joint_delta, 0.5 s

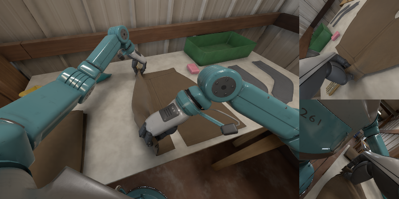R joints 80 18 -69 114 103 -72 -37, 308 58 121, -11 15 -98, -59 78 19, 0, tips 16 43 123, 23 58 126, 3 54 124. L joints 75 22 -28 52 53 -86 -46, 676 277 43, -5 19 -98, -60 78 18, 0, tips 13 -43 123, 23 -57 125, 4 -58 125. Torso joints 208. Base. Head 20 50. Camera 184 26 456, 60 22 -77, 34 -94 0

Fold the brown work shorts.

R500553567480588460443501t504531483i497475488m502490495 L534477470464471486502500t506468482i496521490m501510494 B500500500
